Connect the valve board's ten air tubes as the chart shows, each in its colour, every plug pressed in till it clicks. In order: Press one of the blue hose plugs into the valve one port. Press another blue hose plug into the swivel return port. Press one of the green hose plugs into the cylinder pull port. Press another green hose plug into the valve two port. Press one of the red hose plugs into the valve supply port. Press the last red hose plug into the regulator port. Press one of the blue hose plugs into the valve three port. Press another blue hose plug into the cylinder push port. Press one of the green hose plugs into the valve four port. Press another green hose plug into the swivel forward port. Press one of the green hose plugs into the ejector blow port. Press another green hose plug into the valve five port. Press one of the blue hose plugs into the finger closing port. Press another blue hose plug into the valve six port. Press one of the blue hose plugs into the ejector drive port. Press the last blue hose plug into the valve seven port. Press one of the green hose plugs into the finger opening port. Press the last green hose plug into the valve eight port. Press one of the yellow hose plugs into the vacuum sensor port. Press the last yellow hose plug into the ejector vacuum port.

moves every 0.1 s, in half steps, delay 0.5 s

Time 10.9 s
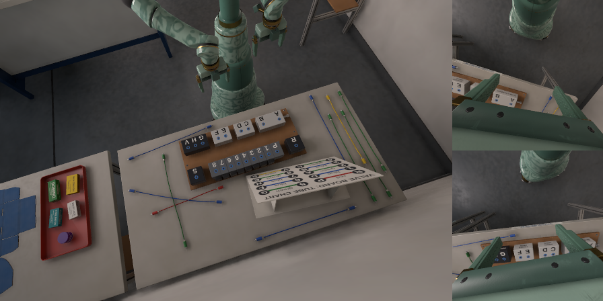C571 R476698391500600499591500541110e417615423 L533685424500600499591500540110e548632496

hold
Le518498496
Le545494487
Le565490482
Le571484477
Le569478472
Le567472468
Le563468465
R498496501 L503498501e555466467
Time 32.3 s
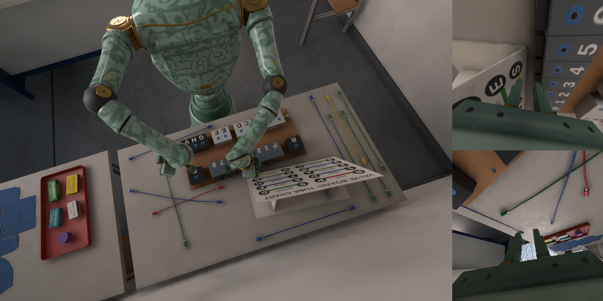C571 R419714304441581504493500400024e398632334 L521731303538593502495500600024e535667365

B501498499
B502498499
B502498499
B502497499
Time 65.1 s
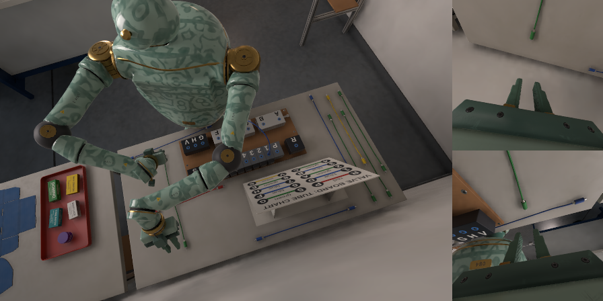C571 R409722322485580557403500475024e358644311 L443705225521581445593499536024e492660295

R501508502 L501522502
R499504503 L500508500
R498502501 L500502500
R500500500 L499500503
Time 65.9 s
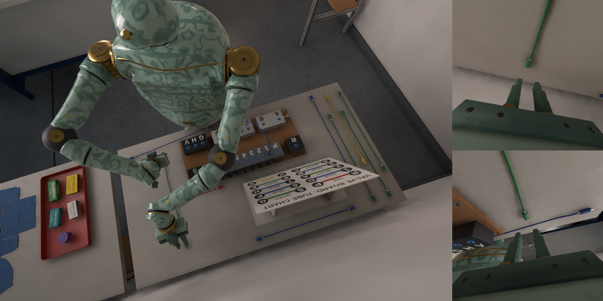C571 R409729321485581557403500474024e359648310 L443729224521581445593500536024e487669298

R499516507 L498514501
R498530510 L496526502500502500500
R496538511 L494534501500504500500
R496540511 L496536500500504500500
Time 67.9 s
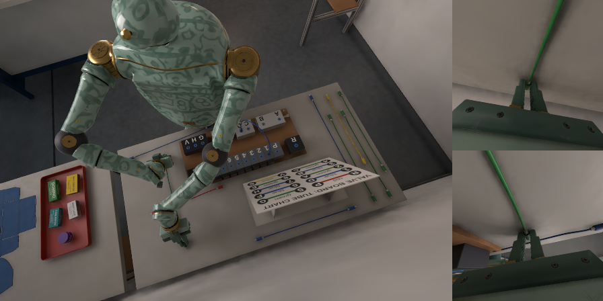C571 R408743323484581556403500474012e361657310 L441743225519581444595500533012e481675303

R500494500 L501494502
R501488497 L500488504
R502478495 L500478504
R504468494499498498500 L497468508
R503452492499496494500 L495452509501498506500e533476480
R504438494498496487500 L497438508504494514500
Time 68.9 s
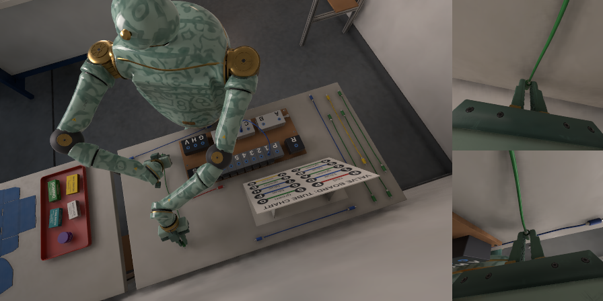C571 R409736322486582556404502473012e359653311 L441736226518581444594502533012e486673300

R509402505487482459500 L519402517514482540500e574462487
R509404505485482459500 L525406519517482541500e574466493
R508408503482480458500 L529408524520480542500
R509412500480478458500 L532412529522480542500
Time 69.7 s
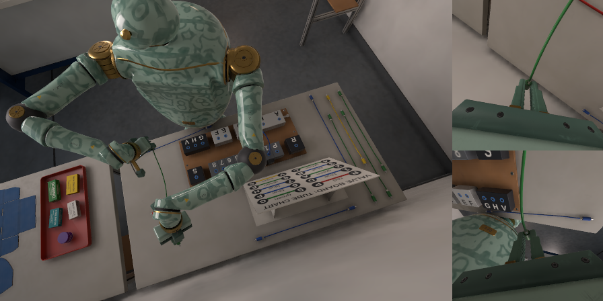C571 R412698322519589542423540449012e335635325 L446698232485590458574538555012e515659294

R513460481465478459500 L539458559537480540500
R518472472461480461500 L536472567539480539500
R526484461461482465500 L528484577540482537500
R531492454460484468500 L516488585540484532500
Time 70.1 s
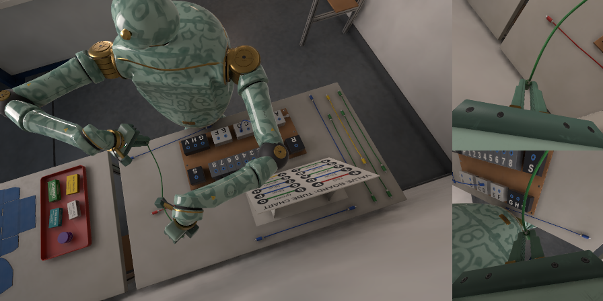C571 R414682321540587529447547429012e326633335 L454682240462588471551546573012e531655297

R536496450459484471500e497518499 L513492587541486529500
R535496452458486473500 L512494585541488529500
R529496464462490476500 L516496572540488528500
R519496475466492479500 L520496557535490523500
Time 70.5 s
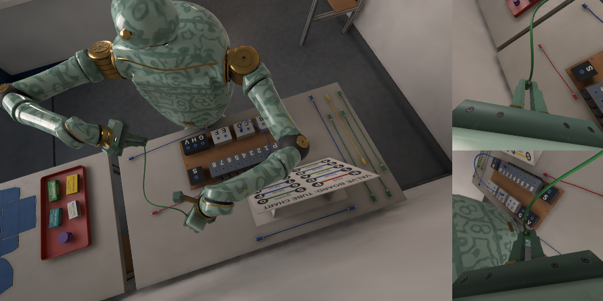C571 R417676315560579514472537411012e321637341 L461676254442580485527536589012e547657304

R511498486473494484500 L517496541527494516500
R506498493481496489500 L511496523519496511500
R503498496 L505498511
L502500504504500503500
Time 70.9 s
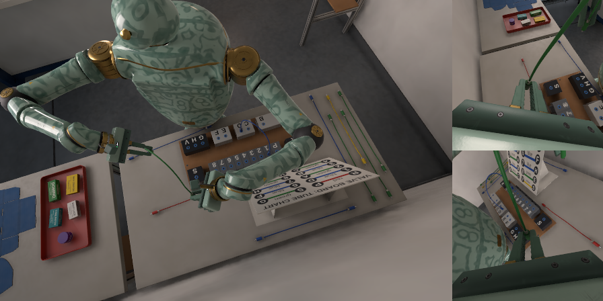C571 R424674305574567500487514402012e321642341 L464675271427569500513514598012e559660313

R500500500500500500500
hold
R501500502
hold
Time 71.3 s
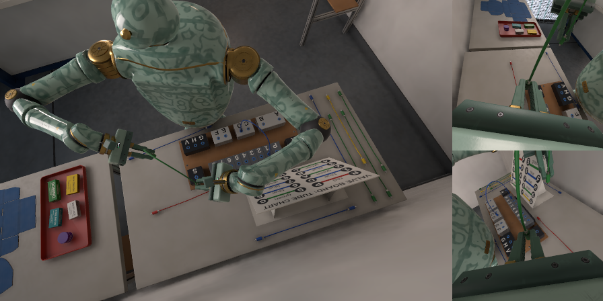C571 R426674303580560493491500400012e320645343 L467674277421561506509501600012e563661318

B500500502
B500501508
B499502518
B498503530
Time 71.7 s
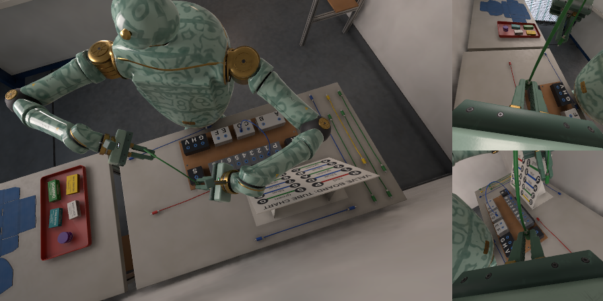C571 R426674303580560493491500400012e320645343 L467674277421561507509500600012e563661318

B498503541
B497504550
B496505558
B496506567
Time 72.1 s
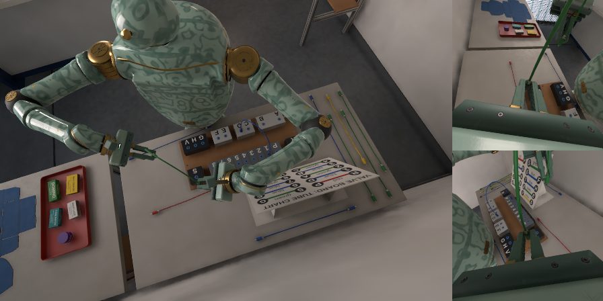C571 R429674303580560495494500400012e321645339 L470674278421561505506500600012e565661321

B496507573
B496507577
B495507579
B495507580
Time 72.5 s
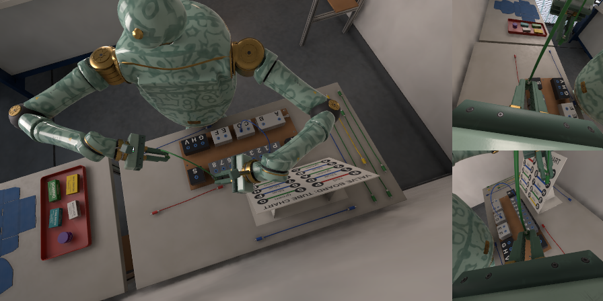C571 R443674302580560507508500400012e332645323 L488674283421561494492500600012e576661340

B495507580
L501498502 B496507578
B496507574
B496506568
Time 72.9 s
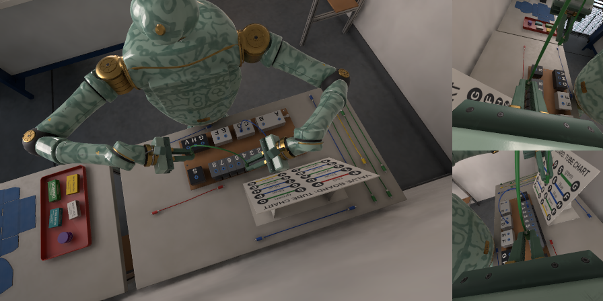C571 R467674305576560524530500405012e353645301 L514674296424561476470500595012e587661371

B496505562
B497505554
B498504544
B498503533
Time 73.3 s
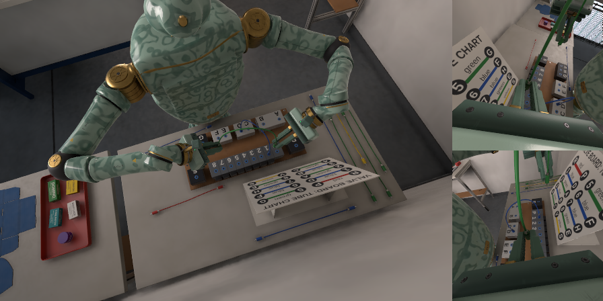C571 R490674313568560541551500414012e380645283 L538674315432561459449500586012e592661405

B499502523
B499501511
hold
hold
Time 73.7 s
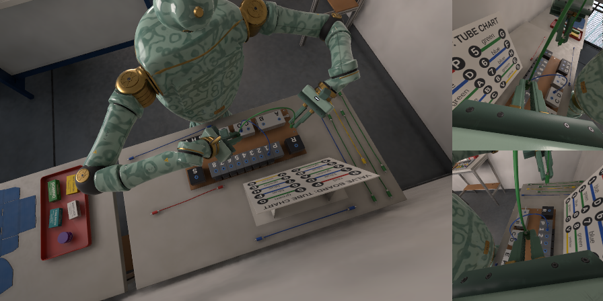C571 R504674322561560551564500423012e401645274 L551674332439561449436500577012e590661430

hold
hold
hold
R503504501 L497504512
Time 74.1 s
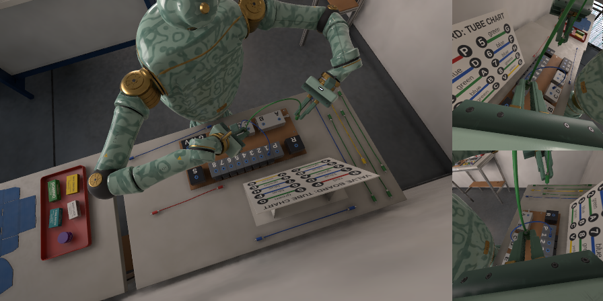C571 R507674325559560554568500426012e406645273 L554674337442561446433500574012e589661436

R507510501 L494510525
R513522500 L493520545
R520534499 L490532562
R522548500 L487546575
R525560501 L485560580501500502500
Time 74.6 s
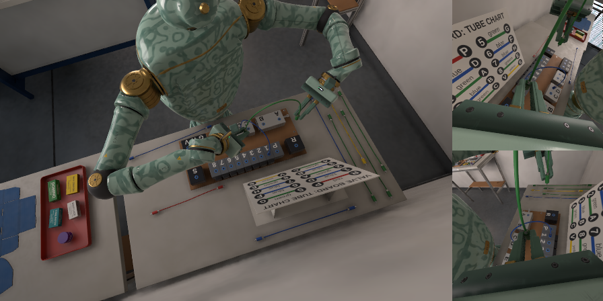C571 R507674325559560554567500426012e406645273 L554674337442561447433500574012e588661437

R524570500 L485570580
R522576500498498501500 L485574576500500500500
R522580500 L486576573
R521582499 L489580570
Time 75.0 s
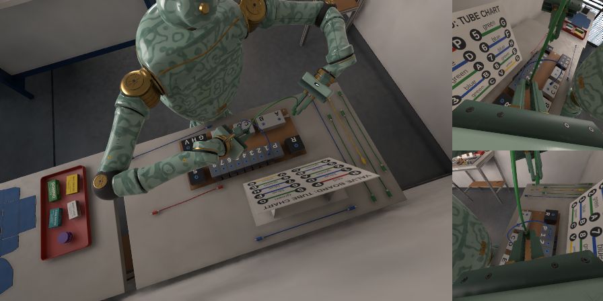C571 R511680325559560554568501426012e410648272 L552680347442561446432501574012e586661451

R517584499499500498500 L490584558
R511586499e517538507 L492586544502498499500
R506578499 L495578527
R503566501 L498566514
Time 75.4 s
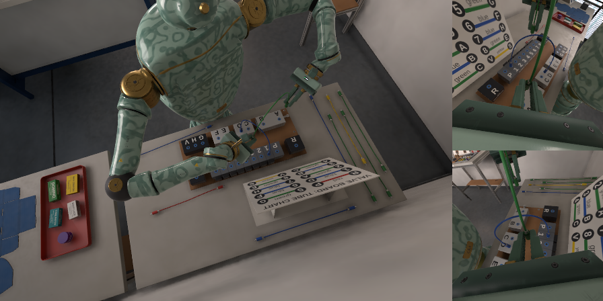C571 R516695325558561555568501427012e417656272 L549695364442561446432501573012e580656468

R498544501 L498544505500500500500
R498524501 L498524501
R500510500 L500510500
hold
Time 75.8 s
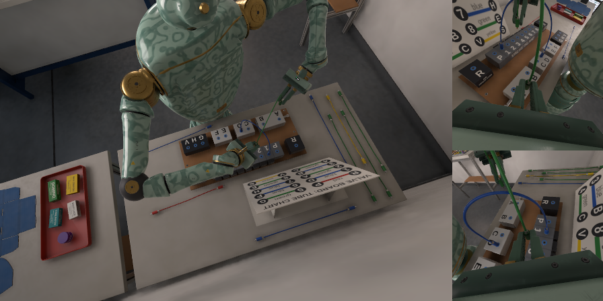C571 R520713325558560555569500427012e421665274 L547713375443561446431500573012e577655472

hold
hold
hold
hold
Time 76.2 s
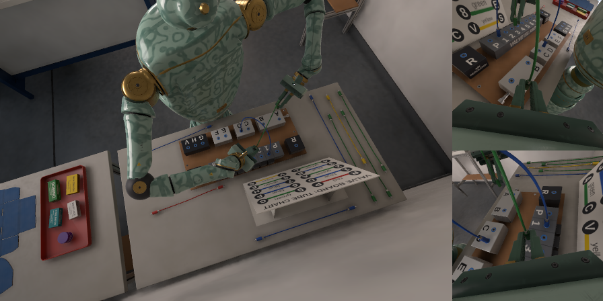C571 R520721325558560555569500427012e421669275 L547721375442561445431500573012e577658472

R503500496500498500500 L501500493
R507500492502498499500 L501502484
R515500486 L504504471498500501500
R522502481503500496500 L508504461
R525504482 L508506461
R519508484 L507508468500498500500
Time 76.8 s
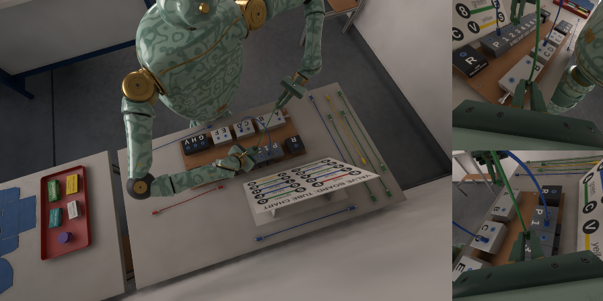C571 R520722325558560555569500427012e422669275 L547721375443561445431500573012e577658471

R511510490 L503512479
R505514497502500499500 L502514490
R502516499 L501516497
R500516500500500500500 L500516500
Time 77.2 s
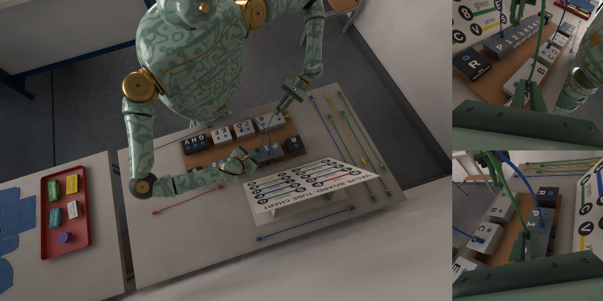C571 R524722321558559556569500428012e424671276 L548722369442560445431500573012e578665466

R500516500 L498516501
R498516501 L498516501
R496514502 L498516501
L498514501
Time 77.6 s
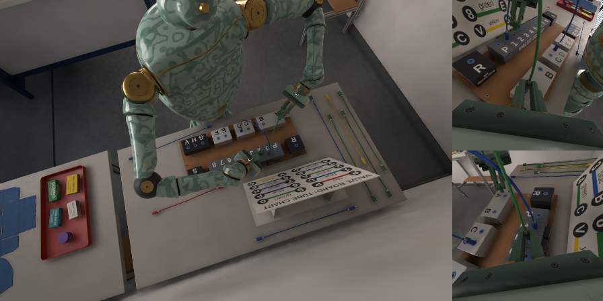C571 R526725319559558557569500428012e426673277 L549725365442560445431500572012e579668463

R499510503
hold
hold
hold
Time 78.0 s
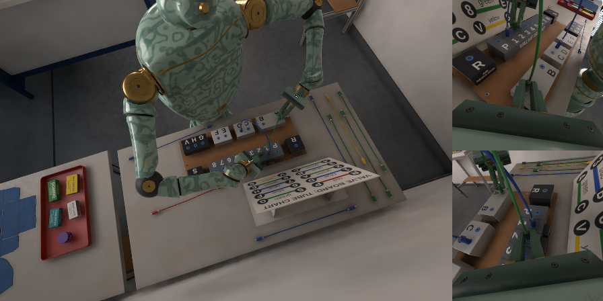C571 R527727319559558556569499428012e426675278 L549728365442560444431500572012e578669463

R499514503 L497516499
R499522503 L497522499
R499524503 L498524501
R499524503 L498518501
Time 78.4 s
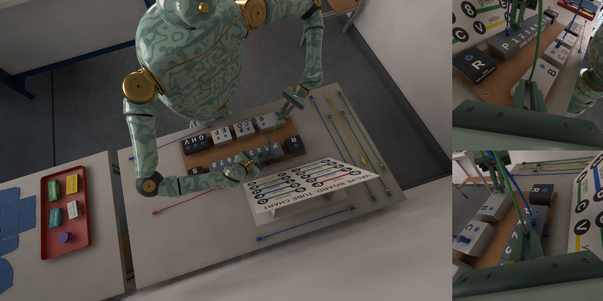C571 R527728319559557556569499428012e426675278 L549728365442559444431501572012e578670463

hold
hold
R499510503 L498512501
R499504503 L498506501
R499502503 L498504501
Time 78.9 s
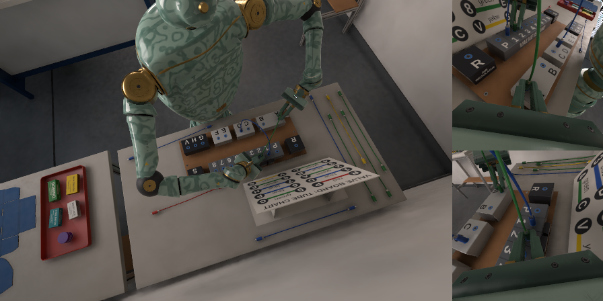C571 R527729319560557557569499428012e426676278 L549729365442559443431501572012e578670463

hold
hold
L500500500500500500500
hold
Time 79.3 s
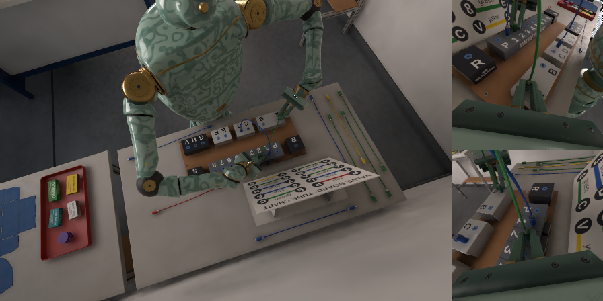C571 R527729319560557556569500428012e426676278 L549729365442559444431500572012e578670463

hold
hold
R498502501501500502512 L500500500500500500512
hold
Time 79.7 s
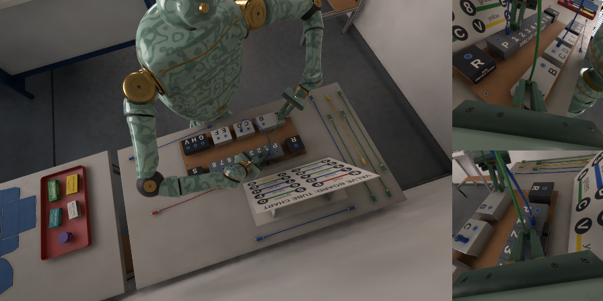C571 R527729319559558556569500428012e426676278 L549729365442559444431500572012e578670463

R499500503
hold
hold
L499500503
R499498498 L500498504
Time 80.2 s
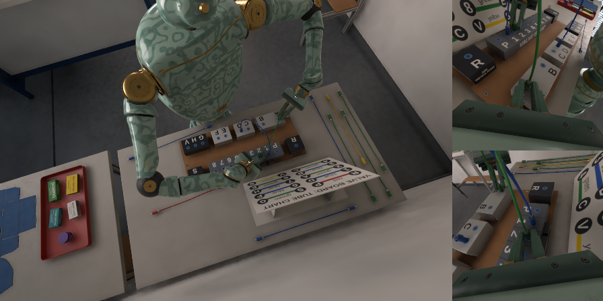C571 R526729319559558556569500428024e426676278 L550729365442559444431500572024e578670463

R496494497 L506492508
R493492494 L513482514
R492490493 L518474518
R489486492 L521468521
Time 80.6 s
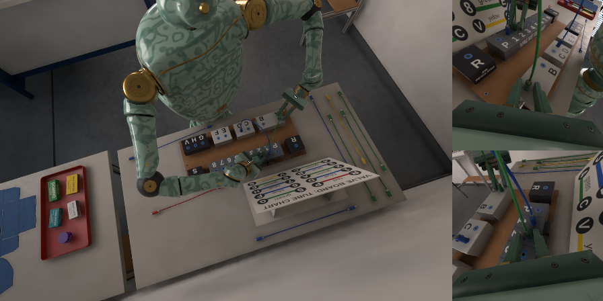C571 R526729319559558557569500428024e426676278 L550729365442559444431500572024e578670463

R489484490 L525466524
R489484490 L525464524
R489486490 L525464524
R489484490 L525464524
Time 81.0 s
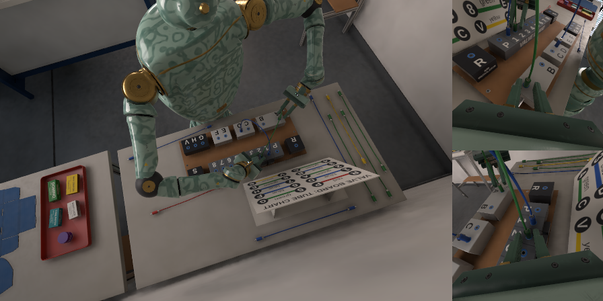C571 R525728318559558557569501428024e425675278 L552726367442559444431500572024e578666466

R489482492499498498500 L525464524
R491476491498498496500 L524462522499502498500
R494464492497498495500 L519456517497504493500
R495450494494496492500 L515450508493506486500
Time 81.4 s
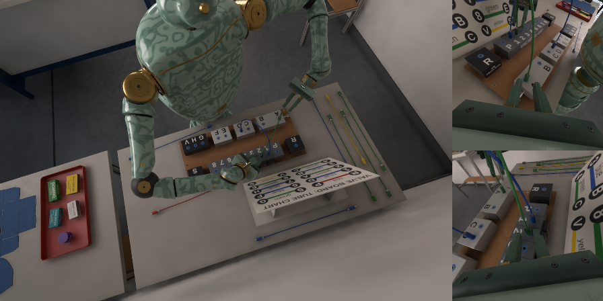C571 R523725316559558556569500428024e422673277 L557718372442559444431500572024e578659470

R498440496490492489500 L511450499486510476500
R499438498489490490500 L507452492481514465500
R501446497487488491500 L507460486478516458500
R500454496484488494500 L507466481473518453500
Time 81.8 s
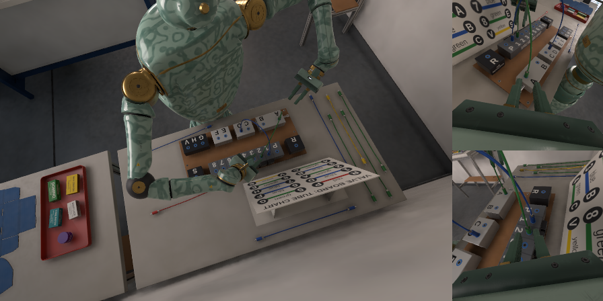C571 R521719314559557556570498428024e419670276 L562710377443560444431503573024e577652474

R500458496482486495500 L508470480471518449500
R501462497483486497500 L508472479471520448500
R500468496481488498500 L509472476471520448500
R500470496481488498500 L509474476469520448500
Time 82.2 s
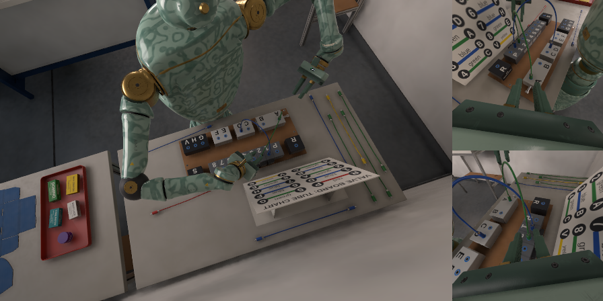C571 R521707313560558555574487434024e417664274 L564700376453566441442528577024e575645476

R500472496482488500500 L510474475470520450500
R500472496480488501500 L512476474470518450500
R502472495479488501500 L513476472470518450500
R502474495480488501500 L511476472470520450500
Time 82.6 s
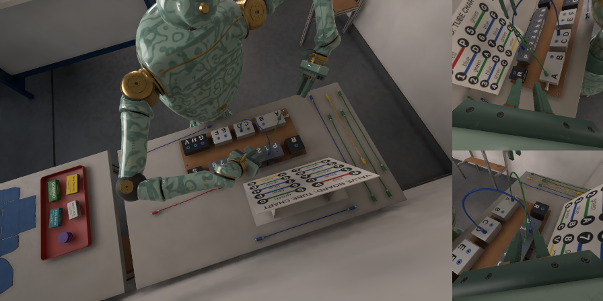C571 R521699312556564553579477444024e419658273 L566694371470567432471561574024e573641478

R499474494480488501500 L511476472470520450500
R498474492479490501500 L509476473470520450500
R499476494477490502500 L506476475470520450500
R501478493478490504500 L502476477470520450500
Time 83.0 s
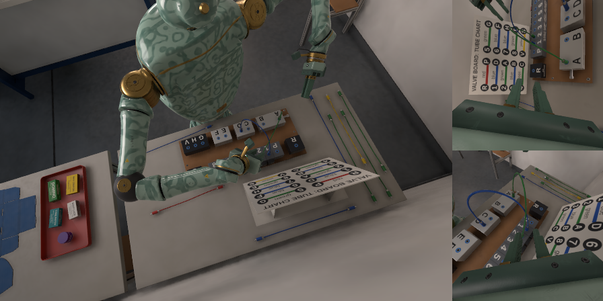C571 R521694311552571548584469455024e422652272 L569689365484560422507580559024e573640479

R501478493479492503500 L500476476470518450500
R501478493479492503500 L500476476470518450500
R499480494480492505500 L498476477470520450500
R498482492480492505500 L497478479471520449500
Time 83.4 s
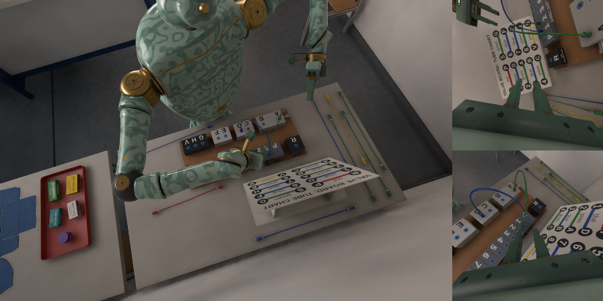C571 R521688310548578540587463467024e424645272 L571684359491546412546581537024e573641478

R501484493480494505500 L497478479472518451500
R501484493480494505500e518460505 L497480479472518451500
R498484492480496505500 L497482479471518449500
R498484492480496505500 L498482481471520449500
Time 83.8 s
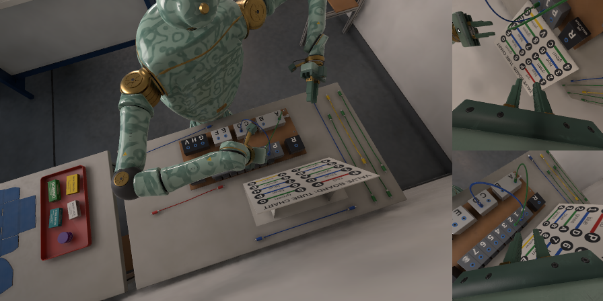C571 R521684308544585530590462478024e428638272 L570679354492529405577563512024e575645477

R499488494481496507500 L497484479473520448500
R501488493481496507500 L499486479472520447500
R500490491481498507500 L499488480472520447500
R498490492482498509500 L498490481475520448500
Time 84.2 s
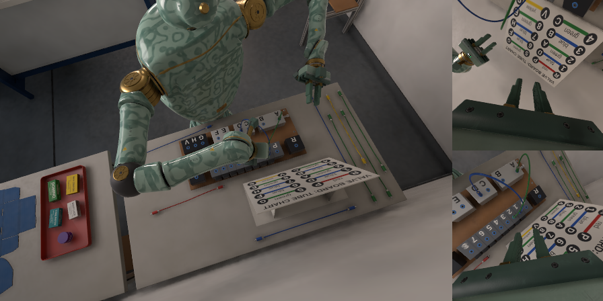C571 R521681306540590519592462488024e431630273 L570675350486512402595530491024e576650474

R499492494484498508500 L496492482475520448500
R499494494484498508500 L496494482475520448500
R498496492484500508500 L496496482477520447500
R499496494487500506500 L497498484479518452500
